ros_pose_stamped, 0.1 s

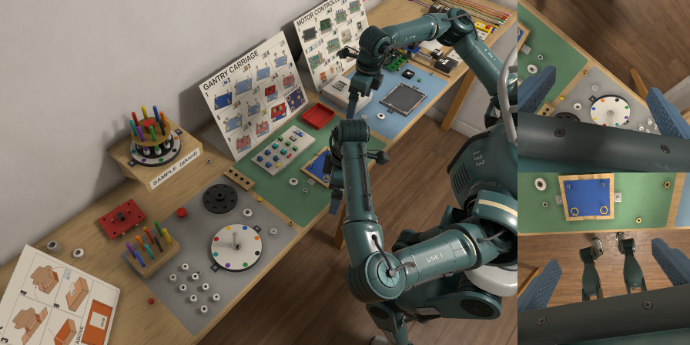R 461 -51 1147, 0 0 -100, 0 -100 0, 110. L 384 250 1116, 1 1 -100, -31 95 0, 110. Base. Camera 226 860 1946, 34 -52 -78, -84 -54 0
right_pose: {position: {x: 0.4611, y: -0.0507, z: 1.1466}, orientation: {x: -1.000, y: 0.000, z: 0.000, w: 0.000}}
right_gripper: {position: 0.1100}
left_pose: {position: {x: 0.3842, y: 0.2504, z: 1.1163}, orientation: {x: -0.159, y: 0.987, z: 0.003, w: 0.004}}
left_gripper: {position: 0.1100}
base: {forward: 0.0000, left: 0.0000, turn_left: 0.000}

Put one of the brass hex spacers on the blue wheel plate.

right_pose: {position: {x: 0.4564, y: -0.0620, z: 1.1217}, orientation: {x: -1.000, y: 0.027, z: 0.000, w: 0.000}}
right_gripper: {position: 0.0700}
left_pose: {position: {x: 0.3991, y: 0.2492, z: 1.0943}, orientation: {x: -0.159, y: 0.987, z: 0.005, w: 0.008}}
left_gripper: {position: 0.0700}
